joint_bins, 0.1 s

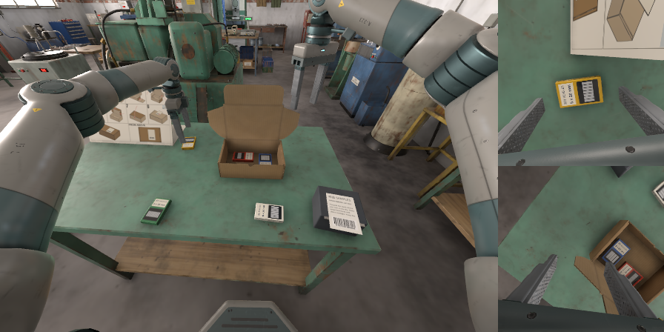R joints 110 23 -87 66 -78 107 -166, 708 -179 248, 0 -1 -100, -51 86 0, 79. L joints 100 25 -104 47 103 -89 -63, 799 306 68, 0 0 -100, 99 11 0, 124. Torso joints 553. Base. Head 1 43. Camera 139 2 482, 73 1 -69, 2 -100 0

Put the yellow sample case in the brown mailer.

128 128 128 128 128 128 128 157 126 129 128 130 127 131 130 247 128 128 128 128 128 128
